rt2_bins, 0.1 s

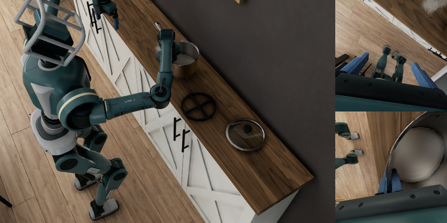R 541 -61 1016, 7 2 -100, 98 17 7, 6. L 362 213 1175, 0 -1 -100, 34 -94 0, 110. Camera -89 -1110 2298, 30 51 -80, 86 -51 0

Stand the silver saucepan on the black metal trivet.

0 124 111 129 128 128 128 255 128 128 128 128 128 128 0
